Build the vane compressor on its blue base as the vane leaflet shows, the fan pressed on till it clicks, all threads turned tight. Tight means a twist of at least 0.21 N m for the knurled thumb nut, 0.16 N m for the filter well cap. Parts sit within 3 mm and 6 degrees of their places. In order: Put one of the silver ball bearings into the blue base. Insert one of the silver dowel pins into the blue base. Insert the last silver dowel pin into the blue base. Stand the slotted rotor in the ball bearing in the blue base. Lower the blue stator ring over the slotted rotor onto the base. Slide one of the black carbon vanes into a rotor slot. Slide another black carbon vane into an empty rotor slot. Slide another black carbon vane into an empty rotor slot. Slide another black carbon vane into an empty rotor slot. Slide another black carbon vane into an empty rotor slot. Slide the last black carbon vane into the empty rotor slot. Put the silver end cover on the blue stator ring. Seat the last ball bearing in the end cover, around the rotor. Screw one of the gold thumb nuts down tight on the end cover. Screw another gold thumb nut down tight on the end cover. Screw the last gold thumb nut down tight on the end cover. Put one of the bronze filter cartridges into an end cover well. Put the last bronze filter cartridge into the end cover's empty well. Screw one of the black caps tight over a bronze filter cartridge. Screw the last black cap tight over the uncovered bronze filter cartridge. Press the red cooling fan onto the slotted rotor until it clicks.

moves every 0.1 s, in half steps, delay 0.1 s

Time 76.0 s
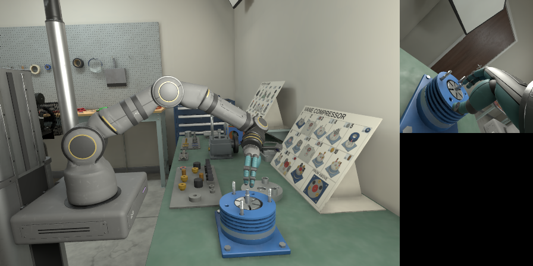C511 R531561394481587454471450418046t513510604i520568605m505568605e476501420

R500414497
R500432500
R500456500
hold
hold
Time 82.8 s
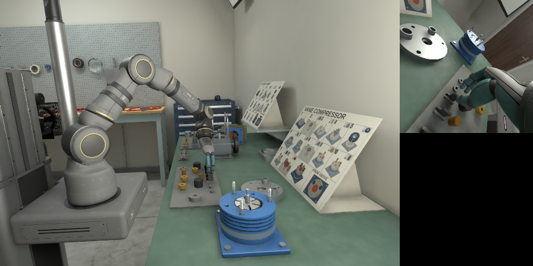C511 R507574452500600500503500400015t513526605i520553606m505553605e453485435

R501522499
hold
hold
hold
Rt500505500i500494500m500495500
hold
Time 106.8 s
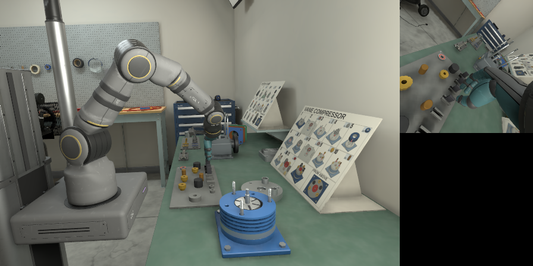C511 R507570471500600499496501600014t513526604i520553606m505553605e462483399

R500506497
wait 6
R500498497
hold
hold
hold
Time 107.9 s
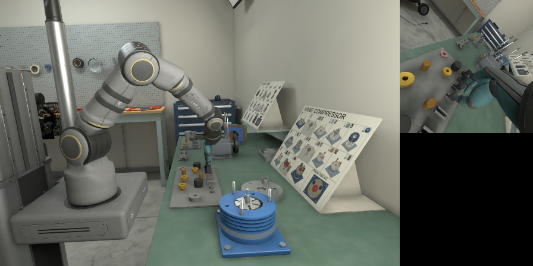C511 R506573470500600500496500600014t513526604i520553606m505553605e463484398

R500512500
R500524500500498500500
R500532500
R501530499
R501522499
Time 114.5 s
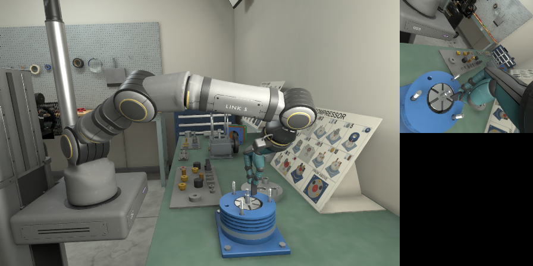C511 R531557385497600503461496592000t512531604i520542606m505545604e469503372

R499510499
R500514497500498500500
R501516499
R500516500
R500514500
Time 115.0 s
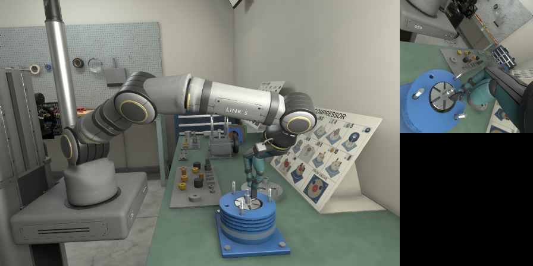C511 R531560385497600504460496592000t512531604i520542606m505545604e469504372

R500514500
R500512500
R500510500
hold
hold
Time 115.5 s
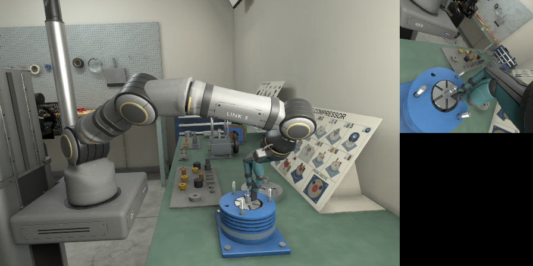C511 R531562385497600503460496592000t513531604i520543606m505545604e470505372

hold
R500512500500500503500
R501524501497500506500
R503532500496500507500
R501530501
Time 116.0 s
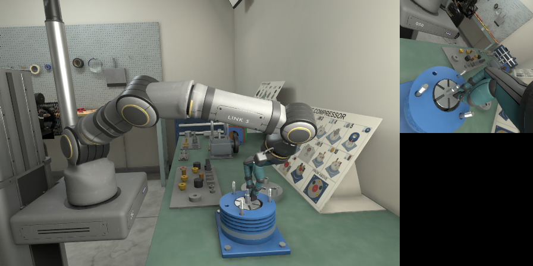C511 R531564385496600503460495592000t513531604i520543606m505545604e470506372

R501520501499500504500t503507498
hold
hold
hold
Rt502505499m500498499
Rt501502500m500499500
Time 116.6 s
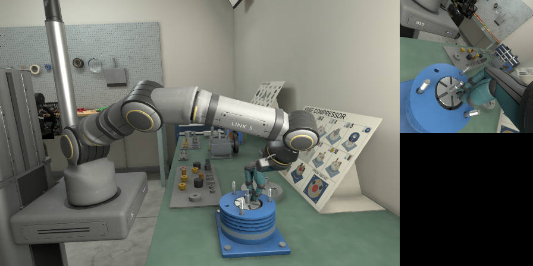C511 R531568385493600502460495592000t513531604i521543606m505545604e472508372

Rt500499500i500501500m500501500
Rt500498500m500501500
Rt500498500i500503501m500502500
Rt500497500i500504501m500503500
Rt500494500i501510501m500505500
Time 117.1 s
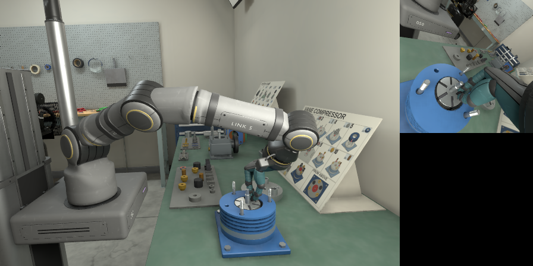C511 R531568385493600502460495592002t513530604i520544606m506547605e472508372

Rt500493500i500512500m500504500
Rt500492500i500510500
Rt500494500i500508499
Rt500499501i500503498
Ri500499498
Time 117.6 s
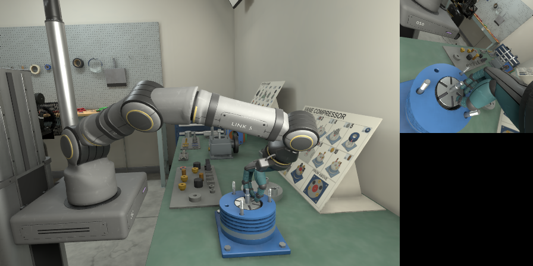C511 R531568385493600502460495592016t513524603i520554606m506551605e472508372

Rt499501501i500496499
Rt500505499i500495499m499498499
hold
hold
Rm500499500
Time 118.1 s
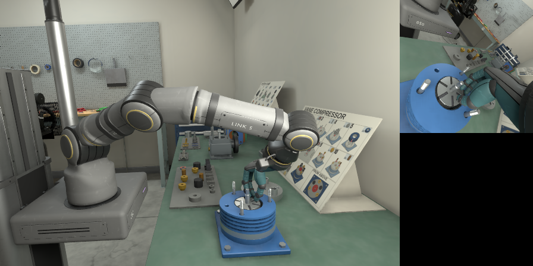C511 R531568385493600502460496592009t513528604i520549604m505550604e472508372

R499490507
R495468520500502500500
R487458551500506497500t499497501i500504501m500504501
R475464587500510497500
R468480618500514497500
R464492634499514499500
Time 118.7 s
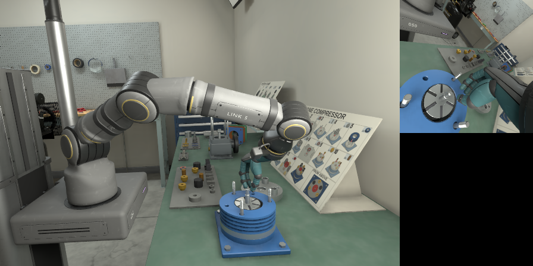C511 R530563390493600502462496592010t513528604i520550604m505551604e469502373

R462498638500516497500
R461500640500516497500
R461500640500518497500
R461498640500516497500e481462534
R463498641500516497500
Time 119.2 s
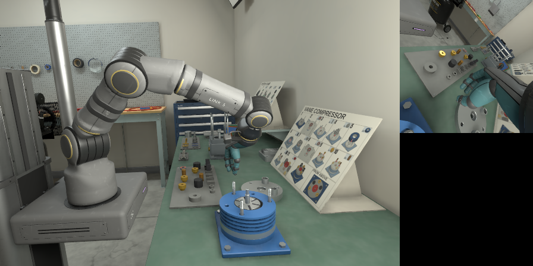C511 R522562420496600501473498596014t513526604i520553605m505553605e462489380

R462498638500516497500
R464498640500516497500
R462498638500518497500
R462500638500516497500
R462500638500516497500
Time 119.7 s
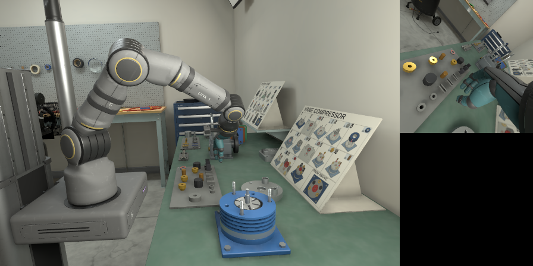C511 R514562449498600500485499599014t513526604i520553605m505553605e460483389

R464510634500516497500
R468526624500514497500
R474546597500512497500
R483562561
R492556528
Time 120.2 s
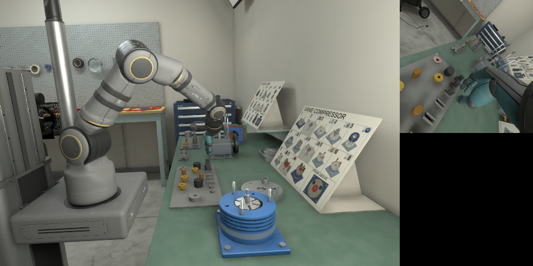C511 R507566476499600500495500600014t513526604i520553605m505553605e463483401

R497536509
hold
hold
R500500497
hold
R500502497
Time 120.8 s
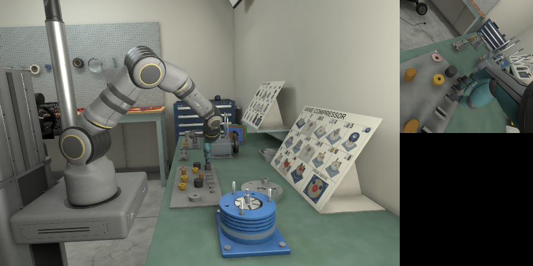C511 R506573480500600500497500600014t513526604i520553605m505553605e466486403

R501512499
R501524499
R501532499
R500530497
R499520499
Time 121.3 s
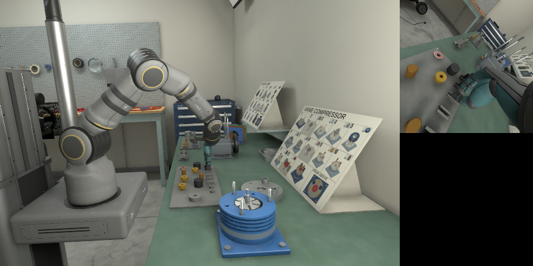C511 R506577479500600500497500600014t513526604i520553605m505553605e468487403

hold
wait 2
Rt500502500i500499500m500498500
Rt500504500i500496500m500496500
hold
Rt500504500i500496500m500496500
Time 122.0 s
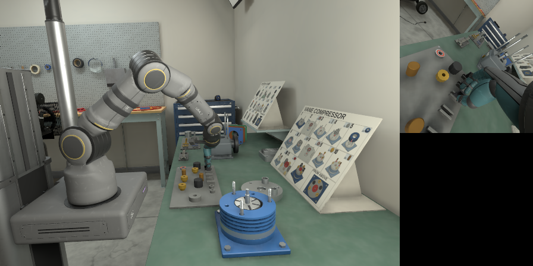C511 R506579479500600500497500600011t513528604i520552605m505552605e469488403

Rt500504500i500496500m500496500
Ri500496500m500496500
Rt500504500i500496500m500495500
Rt500499500i500495500m500495500
Rt500503499i500499499m500499499
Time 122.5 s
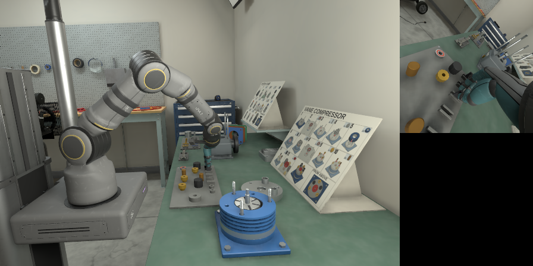C511 R506579479500600500497500600002t513532604i520547605m505547605e469488403

Rt501507498i499499499m500499499
Rt501508497
Rt501508498i499498500m500498499
Ri499496499m500497498
Rm500496498
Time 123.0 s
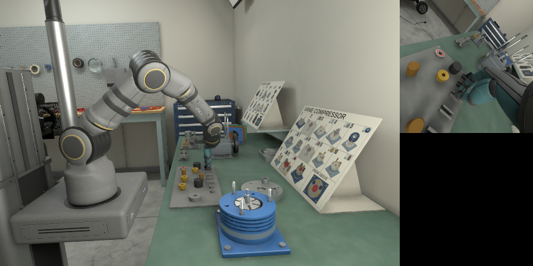C511 R506579479500600500497500600001t513533604i520547605m505546605e469488403

Rt500506498
hold
hold
hold
hold
R500500497
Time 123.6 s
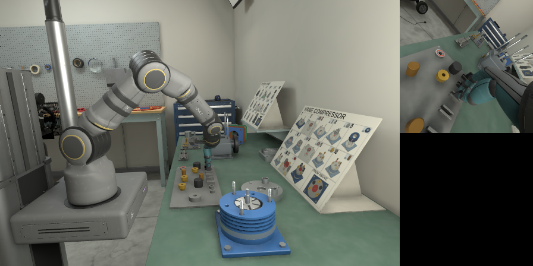C511 R506579479500600500497500600000t513533604i520546605m505545605e469488403

hold
hold
hold
R500478497
R501454496
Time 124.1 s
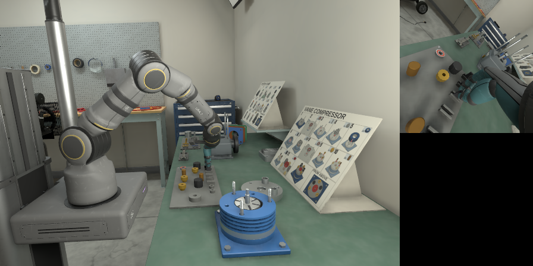C511 R506579479500600500497500600000t513533604i520545605m505545605e469488403

R505422483500508500500
R510404466500516500500
R520404436500530500500
R526418412503542500500
R531442392501552501500
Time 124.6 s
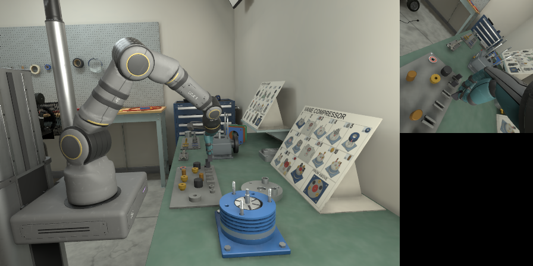C511 R508563473500600500507500600000t513533604i520545605m505545605e460481400

R535464382501558501500
R538480376501562501500
R538490373500562500500
R538496370501564499500
R535500370500562500500
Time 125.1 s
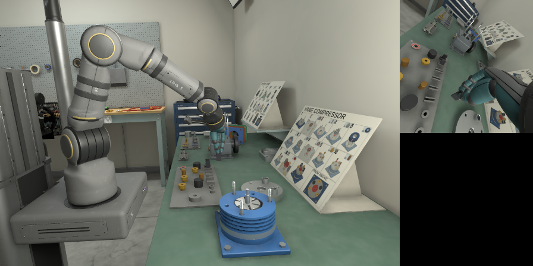C511 R516556448501600502548498588000t513533604i520545605m505545605e444472396

R535500370500564500500
R534500372500564500500
R532500370500564497500
R529500371500564497500
R525500369499564499500
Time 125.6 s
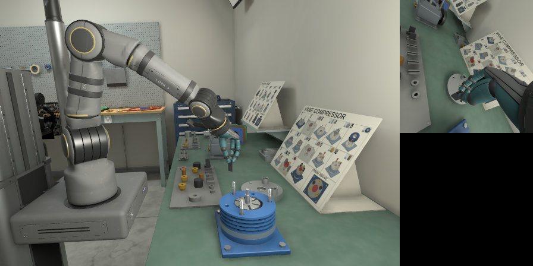C511 R523556422502600502582497558000t513533604i520545605m505545605e436470398

R522500369500564500500
R515500368500564500500
R511500372500562497500
R504504394499550499500
R502508422499538499500
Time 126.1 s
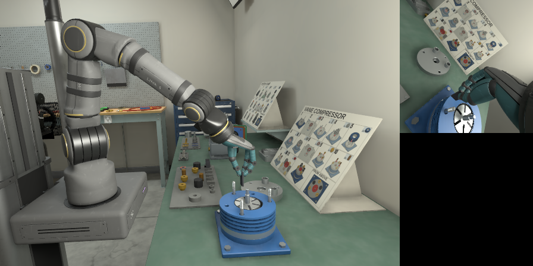C511 R526556395504600501599496515000t513533604i520545605m505545605e434469398

R502508455
R501504479499510499500
hold
R500500497
hold
